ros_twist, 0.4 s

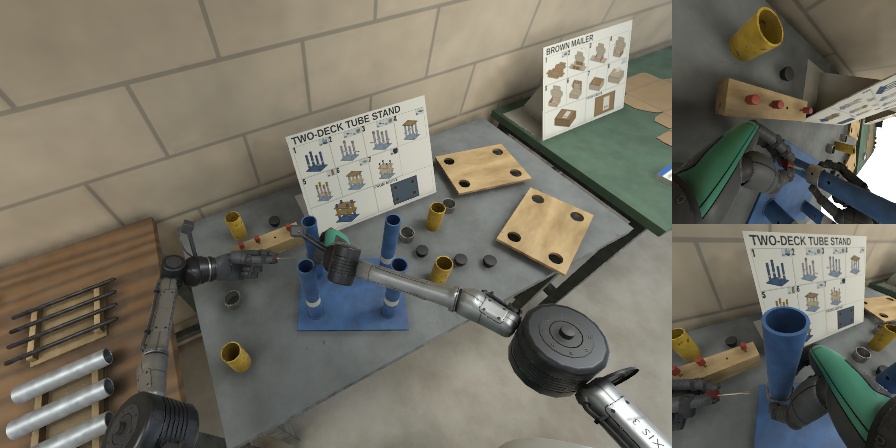R 591 270 101, 9 51 -86, 95 -30 -7, 36, tips 15 19 124, 24 70 125, 6 71 125, -10 43 56, -22 42 51. L 580 385 88, 7 -100 -2, -64 -6 77, 5, tips 15 -35 124, 24 -55 126, 6 -56 125, -10 -42 56, -22 -42 51. Base. Camera 172 164 770, 61 8 -79, 7 -100 -4

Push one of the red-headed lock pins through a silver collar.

right_twist: {linear: {x: -0.002, y: 0.002, z: -0.005}, angular: {x: 0.00, y: 0.00, z: 0.00}}
right_gripper: {position: 0.022}
right_thumb: {thumb_x: 0.000, thumb_y: 0.000, thumb_z: 0.000}
right_index: {index_x: 0.000, index_y: 0.000, index_z: 0.000}
right_middle: {middle_x: 0.000, middle_y: 0.000, middle_z: 0.000}
right_ring: {ring_x: 0.000, ring_y: 0.000, ring_z: 0.000}
right_little: {little_x: 0.000, little_y: 0.000, little_z: 0.000}
left_twist: {linear: {x: 0.004, y: -0.025, z: 0.004}, angular: {x: 0.00, y: 0.00, z: -0.09}}
left_gripper: {position: 0.000}
left_thumb: {thumb_x: 0.000, thumb_y: 0.000, thumb_z: 0.000}
left_index: {index_x: 0.000, index_y: 0.000, index_z: 0.000}
left_middle: {middle_x: 0.000, middle_y: 0.000, middle_z: 0.000}
left_ring: {ring_x: 0.000, ring_y: 0.000, ring_z: 0.000}
left_little: {little_x: 0.000, little_y: 0.000, little_z: 0.000}
cmd_vel: {linear: {x: 0.000, y: 0.000}, angular: {z: 0.000}}
